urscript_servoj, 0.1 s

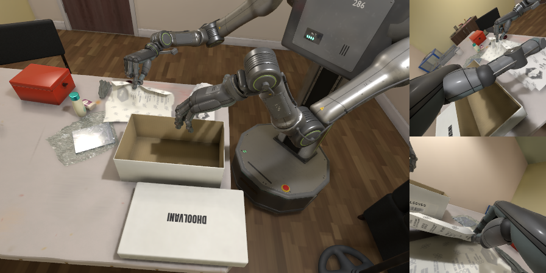R joints 10 44 96 74 -32 -17, 695 -428 793, 53 37 -77, 78 14 61, 0, tips 18 47 149, 20 62 150, 8 54 74, -12 51 66, -26 50 60. L joints 48 -10 98 19 -109 -22, 665 -26 884, 3 -1 -100, -61 79 -3, 82, tips 146 -24 50, 25 -124 148, 5 -124 149, -15 -125 145, -32 -83 130. Torso joints 609. Camera 997 336 1367, -46 -49 -74, -78 62 7
servoj([0.1758, 0.7678, 1.6836, 1.2987, -0.5627, -0.2890]) # right
rq_move(255) # right
set_thumb([0.018, 0.047, 0.149]) # right
set_index([0.020, 0.062, 0.150]) # right
set_middle([0.008, 0.054, 0.074]) # right
set_ring([-0.012, 0.051, 0.066]) # right
set_little([-0.026, 0.050, 0.060]) # right
servoj([0.8387, -0.1727, 1.7159, 0.3248, -1.8945, -0.3801]) # left
rq_move(71) # left
set_thumb([0.146, -0.024, 0.050]) # left
set_index([0.025, -0.124, 0.148]) # left
set_middle([0.005, -0.124, 0.149]) # left
set_ring([-0.015, -0.125, 0.145]) # left
set_little([-0.032, -0.083, 0.130]) # left
set_torso([0.609])

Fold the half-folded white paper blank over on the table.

set_thumb([0.019, 0.062, 0.144]) # right
set_index([0.022, 0.048, 0.145]) # right
set_middle([0.008, 0.053, 0.075]) # right
set_ring([-0.012, 0.051, 0.067]) # right
servoj([0.8687, -0.1760, 1.6515, 0.4432, -1.8985, -0.4952]) # left
set_little([-0.030, -0.083, 0.130]) # left
